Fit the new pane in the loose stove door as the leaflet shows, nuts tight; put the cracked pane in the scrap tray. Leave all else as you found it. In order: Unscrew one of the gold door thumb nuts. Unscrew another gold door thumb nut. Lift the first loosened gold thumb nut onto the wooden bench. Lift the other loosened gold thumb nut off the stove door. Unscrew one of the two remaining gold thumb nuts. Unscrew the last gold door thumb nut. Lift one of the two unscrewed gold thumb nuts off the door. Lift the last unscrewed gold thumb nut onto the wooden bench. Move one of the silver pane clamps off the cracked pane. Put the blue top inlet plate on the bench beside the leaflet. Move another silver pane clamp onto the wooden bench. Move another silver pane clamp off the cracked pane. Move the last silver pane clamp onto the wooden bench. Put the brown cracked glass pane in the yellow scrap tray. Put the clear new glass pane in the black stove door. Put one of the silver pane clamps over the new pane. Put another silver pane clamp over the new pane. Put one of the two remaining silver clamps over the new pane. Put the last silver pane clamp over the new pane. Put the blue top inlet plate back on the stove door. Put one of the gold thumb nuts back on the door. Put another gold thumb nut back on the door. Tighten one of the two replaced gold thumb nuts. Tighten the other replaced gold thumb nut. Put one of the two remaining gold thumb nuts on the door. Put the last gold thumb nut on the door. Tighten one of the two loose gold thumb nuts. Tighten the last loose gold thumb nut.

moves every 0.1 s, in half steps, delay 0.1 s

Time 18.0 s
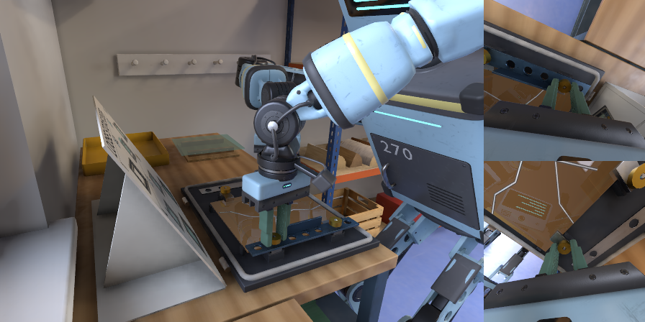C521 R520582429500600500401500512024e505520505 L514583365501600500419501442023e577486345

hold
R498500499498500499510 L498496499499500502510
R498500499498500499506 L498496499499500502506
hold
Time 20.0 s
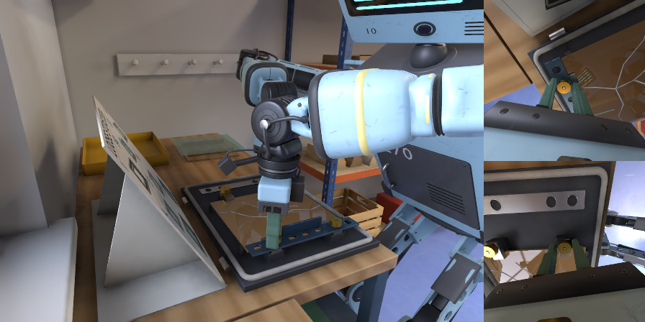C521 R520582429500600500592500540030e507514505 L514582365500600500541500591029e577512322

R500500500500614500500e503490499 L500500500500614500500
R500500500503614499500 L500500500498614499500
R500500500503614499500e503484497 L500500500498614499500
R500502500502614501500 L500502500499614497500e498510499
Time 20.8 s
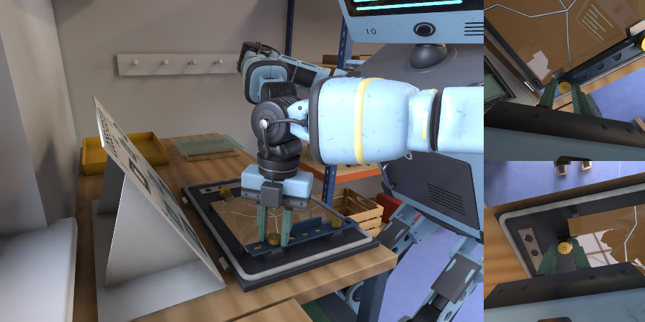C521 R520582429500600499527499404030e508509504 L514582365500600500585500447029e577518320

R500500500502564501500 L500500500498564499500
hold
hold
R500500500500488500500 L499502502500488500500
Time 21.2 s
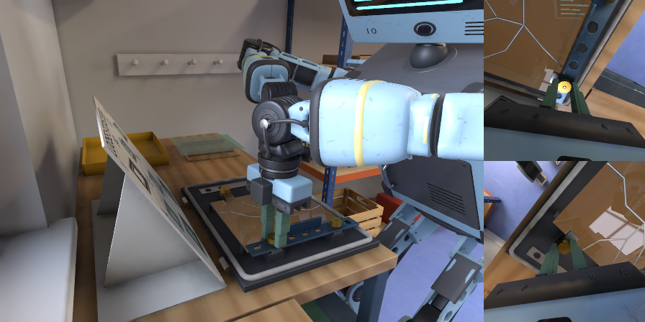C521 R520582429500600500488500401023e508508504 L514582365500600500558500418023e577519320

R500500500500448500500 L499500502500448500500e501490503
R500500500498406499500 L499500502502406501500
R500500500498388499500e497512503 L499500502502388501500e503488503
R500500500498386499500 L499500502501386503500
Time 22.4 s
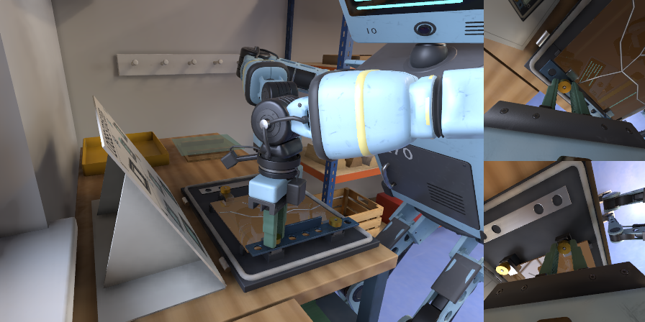C521 R520582429500600500582501557023e506515505 L514582365501600500523500597023e577511323

R500500500500386500500 L497500501499386502500
R500500500500386500500 L498500499499386502500
R500500500498386499500e499508502 L498500499499386502500e501480509
R500500500498386499500 L498500499499386502500
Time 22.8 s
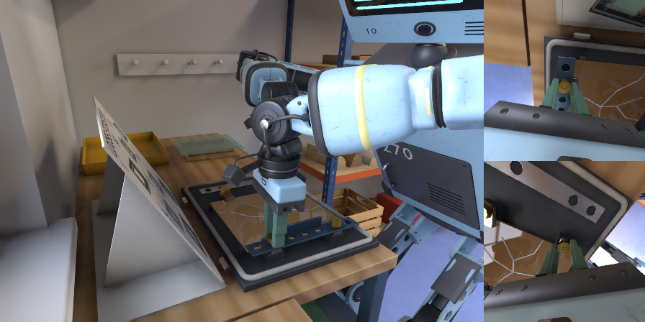C521 R520582429500600500522500598023e506517505 L514582365501600500450500587023e577507325

R500500500498386499500 L498500499499386502500e503478509
R500500500498384499500 L498500499499386502500
R498500499498384499500e499504502 L498500499501384503500e502474513
R498500499498386499500 L498500499501384504500
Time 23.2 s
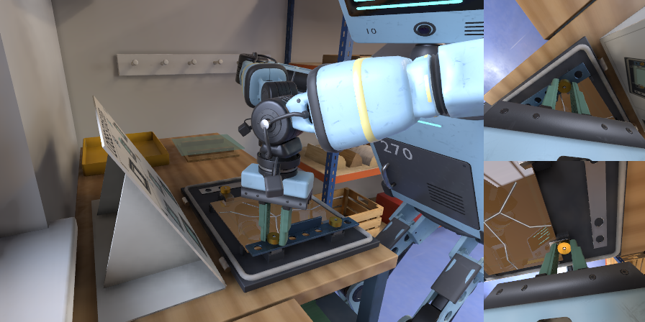C521 R520582429500600500440500580023e506518505 L514582365501600500402501519023e577503327

R498500499498386499500 L498500499499386502500
R500500500498396499500e501506504 L498500499499398502500e502478515
R500500500498438499500 L498500499499438502500
L498500499499478502500
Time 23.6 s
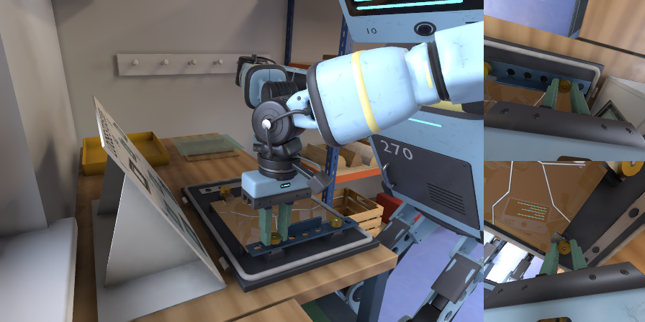C521 R520582429500600500401500515023e506519505 L514582365501600500416500445023e577499330

hold
hold
R498500499498500499510 L498500499499500502510
R498500499498500499506 L498500499499500502506
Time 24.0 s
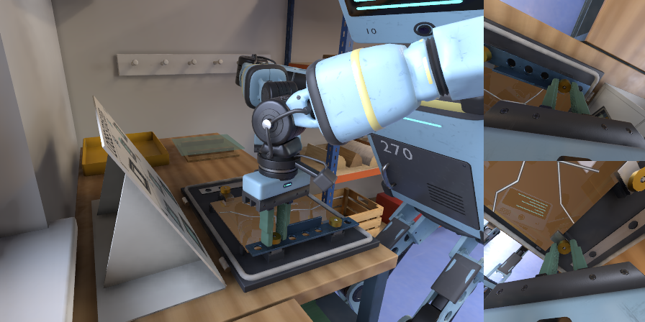C521 R520582429500600500401500512023e506520505 L514582365501600500419500442024e577498330

hold
hold
R502500501500510500500 L502500501500512500500
R502500501502552501500 L502500501501552498500
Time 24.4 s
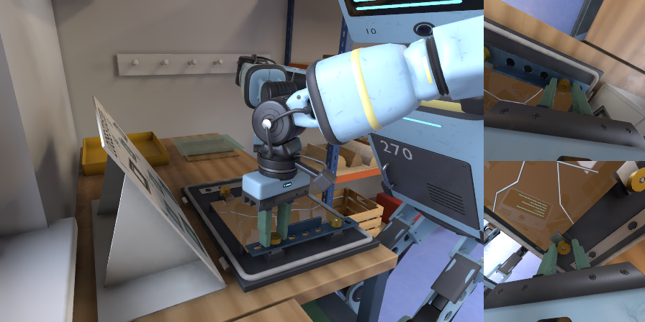C521 R520582429500600499401500513029e506520506 L514582365500600500418500442029e577499330

R500500500503592499500e501492498 L500500500501594498500e500518485
R498500499501610498500 L498500499498612499500
R500500500500614500500 L500500500498614499500
R502502501502616501500e503490499 L502502501501614498500e500522485
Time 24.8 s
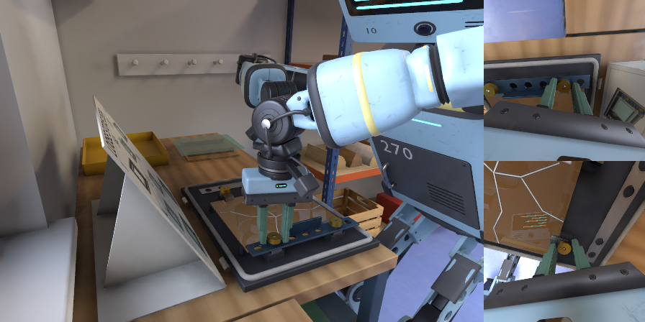C521 R520581429500600499430501572029e506519505 L514582365500600500400500507029e577503327

R500500500502614501500 L500500500500614500500
R500498500500614500500e503490499 L500500500498614499500
R500500500500614500500 L500500500498614499500
R500500500501614498500e503490499 L499500502499614497500e498518493
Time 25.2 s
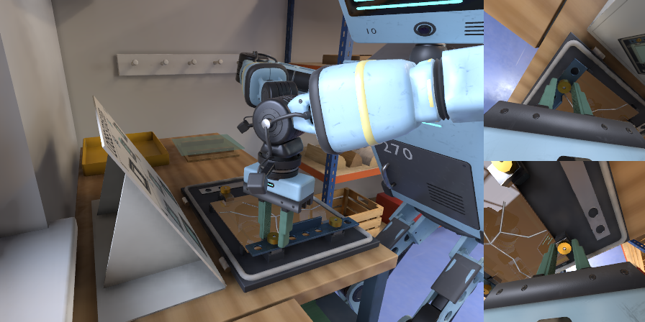C521 R520581429500600499509501600029e506516505 L514582365500600500440500580029e577508324

R500500500503614499500 L500502500499614497500
R500500500502616501500e503488499 L500502500498614499500e500514494
R500502500500616500500 L500500500500614500500
R500500500500614500500e502488501 L500498500501614498500e499516496
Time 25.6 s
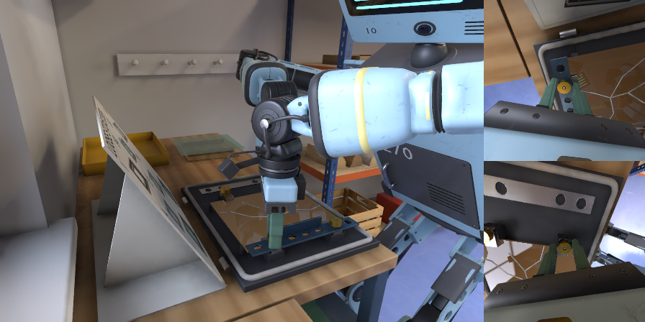C521 R520582429500600500587500549029e506515505 L514582365500600500531500595029e577511322

R500498500502614501500 L500500500499614497500
R500500500502614501500 L499500502498616499500e499510497
R500500500500614500500 L500502500498614499500
R500500500500614500500e504488499 L500500500500614500500e497510495
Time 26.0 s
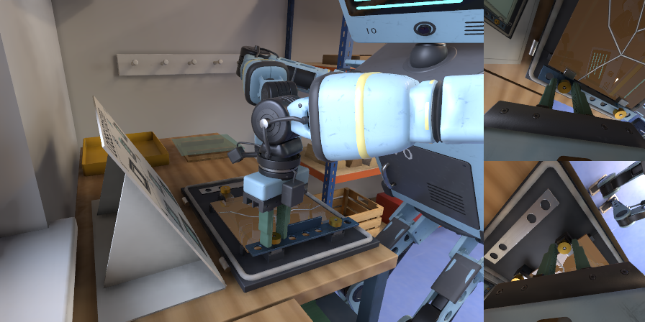C521 R520581429500600499594500467029e507512504 L514582365500600500592500539029e577514322

R500500500503614499500 L500502500499614497500
R500500500503614499500e503486497 L500500500498614499500
R500500500502614501500 L500500500500614500500
R500500500502614501500 L500500500500614500500e501508496
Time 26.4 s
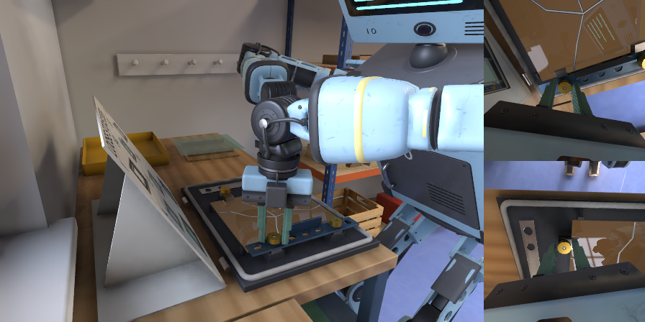C521 R520582429500600500546500411029e508509504 L514582365500600500594500466029e577518321

R500500500500604500471 L500500500499604497471
R500500500500564500500 L500498500498564499500
R500500500
hold
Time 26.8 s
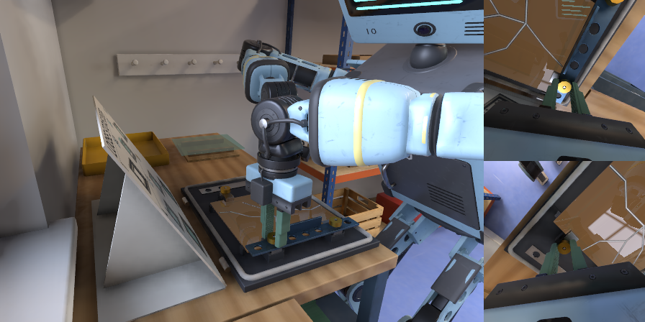C521 R520582429500600500488500401022e508509504 L514582365500600499558500419023e577519320

R500500500500488500500e501496496 L499500502500488500500
R500500500500448500500 L499500502502448501500
R500500500500406500500e497506501 L499500502502406501500e501488503
R500500500498388499500 L499500502502388501500
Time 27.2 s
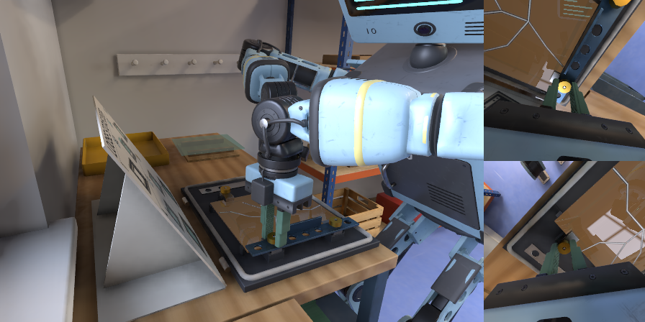C521 R520582429500600500514500401022e508509504 L514582365500600500577500436022e577518321

R500500500498386499500 L499500502501386503500e501488503
R500500500498386499500e497512503 L499500502501386503500
R500500500498386499500 L499500502501386503500
R500500500496386499500e498508506 L499500502501386503500e501488504
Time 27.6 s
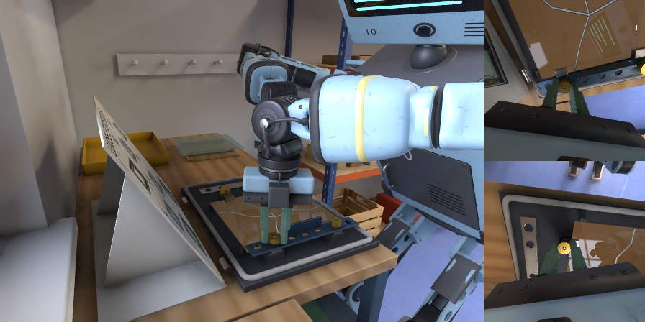C521 R520582429500600501584501446022e507512504 L514582365500600500599500516022e577515321

R500500500496386499500 L499500502501386503500
R500500500498386499500 L497500501501384503500e503484503
R500500500498386499500 L497500501501384503500
R500500500498384499500e499508504 L497500501501386503500e503482505
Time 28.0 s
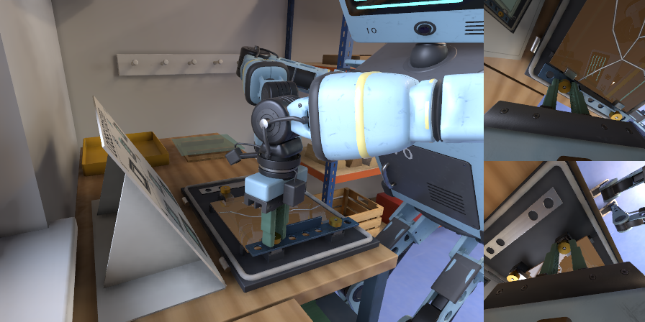C521 R520582429500600500596500528022e506514505 L514582365501600500552500585022e577512322

R500500500498384499500 L497500501501386503500
R500500500498386499500 L498500499499386502500
R498500499498386499500e499508504 L498500499499386502500e499480510
R498500499498386499500 L498500499499386502500
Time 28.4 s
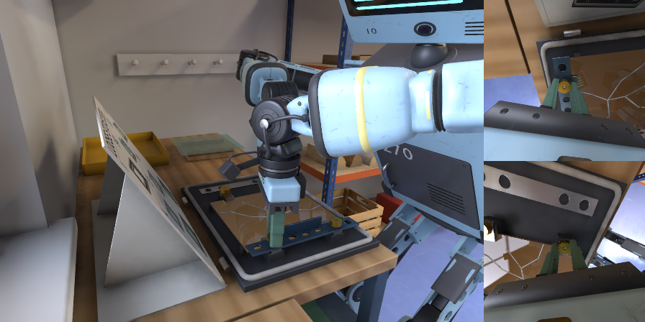C521 R520582429500600500542500591022e506516505 L514582365501600500470500595022e577508324

R498500499498386499500 L498500499499384502500e501478511
R498500499498386499500 L498500499499384502500
R498500499498386499500e499506504 L498500499499386504500e503476511
R498500499498386499500 L498500499499386504500
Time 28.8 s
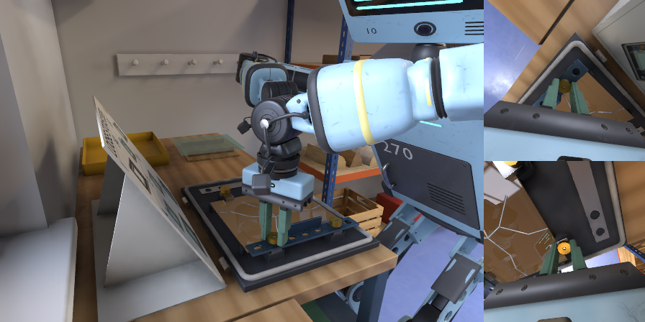C521 R520581429500600500459500591022e506518505 L514582365501600500408501539022e577504326

R498500499498384499500e501506504 L498500499501386503500e500478513
R498500499498384499500 L498498499501386503500
R498500499498396499500 L498498499501396503500e502476515
R498500499498438499500 L498498499499438502500
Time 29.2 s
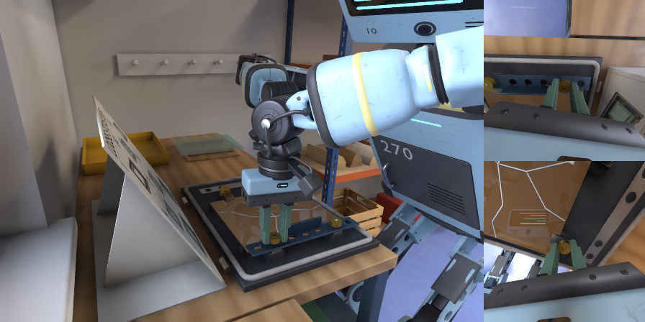C521 R520581429500600500402499521022e505520505 L514582365501600500414501450022e577499329

L498498499499478502500
hold
hold
R498500499498500499510 L498498499499502502510
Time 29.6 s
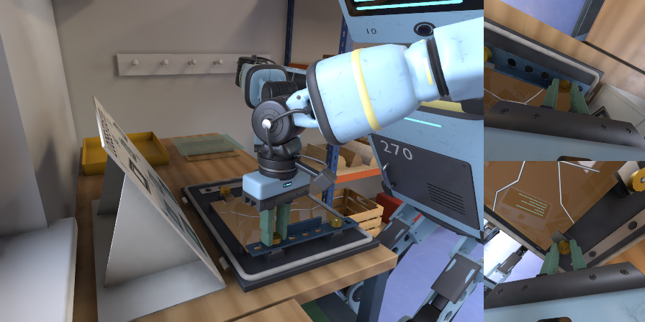C521 R520581429500600500401500512022e505520505 L514582365501600500419501442022e577499330

R498500499498500499507 L498498499499502502507
R500500500 L500500500
hold
R502500501501512498500 L502500501500510500500
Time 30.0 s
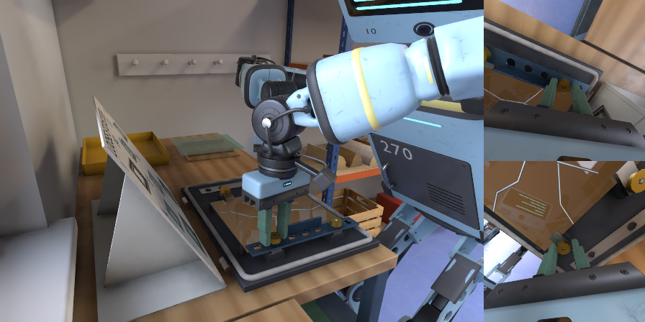C521 R520581429500600499401500511029e505520506 L514582365500600500418500442029e577499330

R500500500501552498500e501494496 L500500500500552500500
R500500500502594501500 L500502500498592499500
R500500500502612501500e502486501 L500502500498610499500
R502500501500614500500 L502502501499614497500e497524489
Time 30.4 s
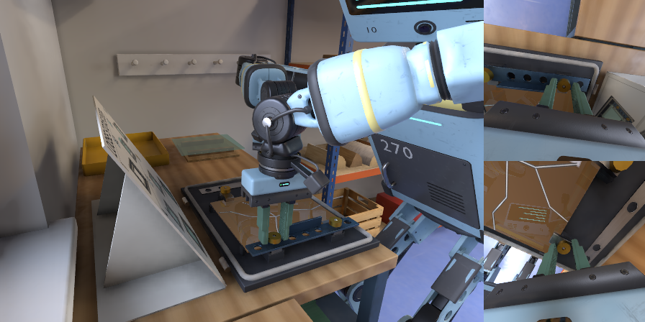C521 R520581429500600500417500556029e506519505 L514582365500600500401500485029e577502327

R500498500500614500500 L500500500499614497500
R498498499500614500500 L498498499500614500500e499518489
R500502500503614499500 L500504500501614498500
R500500500503614499500e501490496 L500500500498616499500e501518490
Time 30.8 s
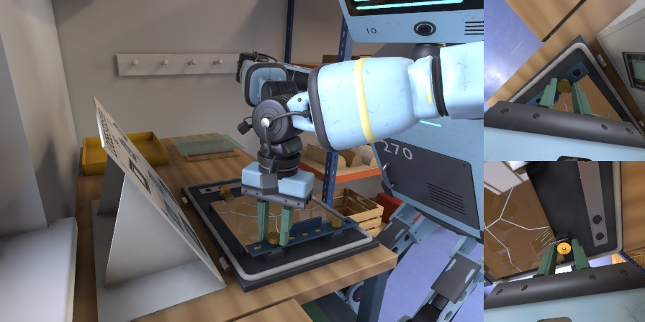C521 R520581429500600499488501599029e506517505 L514582365500600500424500565029e577507325

R500500500500614500500 L502500501498614499500
R500500500500614500500 L500500500498614499500e498518493
R500500500502614501500 L500502500499614497500
R500500500502616501500e503486497 L500500500499614497500e500514494
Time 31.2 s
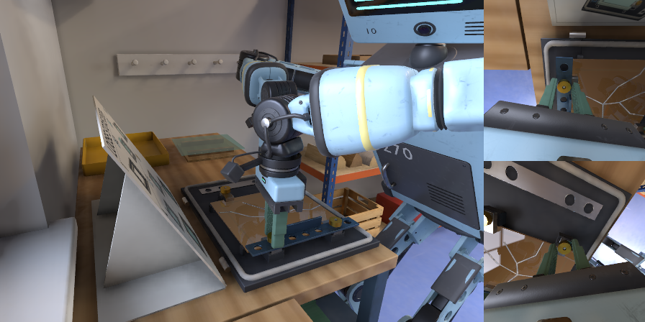C521 R520581429500600500574500567029e506515505 L514582365500600500510500599029e577511323

R500500500500616500500 L500500500499614497500
R502500501500614500500e503488499 L500500500500614500500e499514496
R500500500503614499500 L500500500500614500500
R500500500503614499500e503488497 L500500500498614499500e497510497
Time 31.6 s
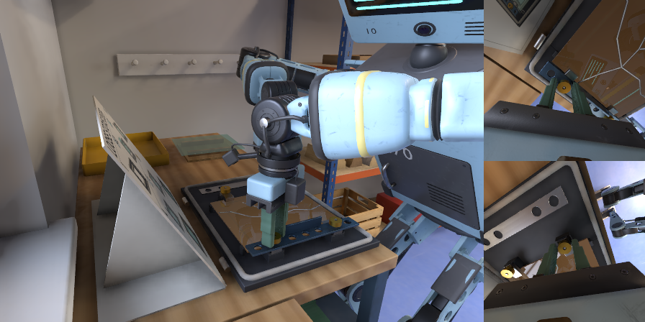C521 R520581429500600500600500498029e507513504 L514582365500600500575500566029e577514321

R500500500500614500500 L500502500498616499500
R500500500500614500500e503488497 L500500500499616497500e500510500
R500500500502614501500 L500500500499614497500
R500500500502614501500 L500500500500614500500e501508496
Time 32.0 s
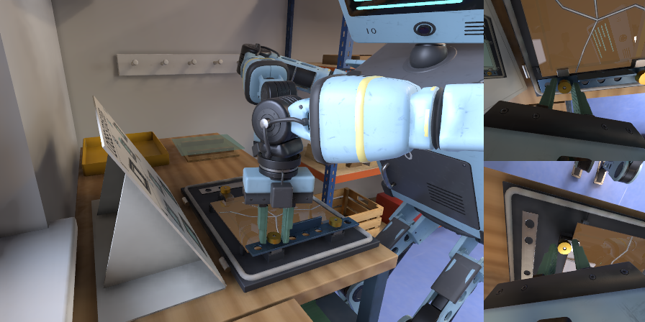C521 R520581429500600499564499423029e507510504 L514582365500600500599500486029e577517321

R500500500502614501500e504486495 L500502500500614500500
R500500500500604500471 L500500500498604499471
R500500500500562500500 L500500500498562499500
R500500500500522500500 L500500500500520500500
